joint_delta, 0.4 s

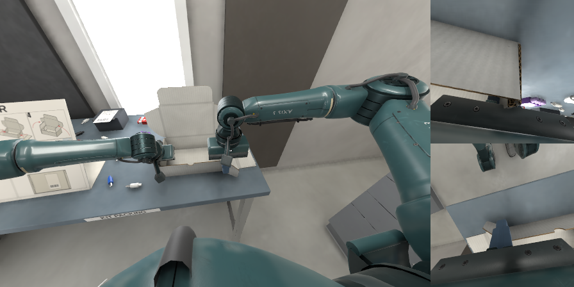R joints 98 36 -101 113 -86 81 -99, 396 -109 75, 0 1 -100, 8 100 1, 0. L joints 90 33 -108 105 -131 64 -97, 540 107 22, 57 -4 -82, 7 100 0, 10. Torso joints 333. Base. Camera 107 -17 449, 74 -15 -66, -19 -98 0

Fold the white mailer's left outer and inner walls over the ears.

R498495501487503501492503 L469497483488442475526499 T498 B500500500
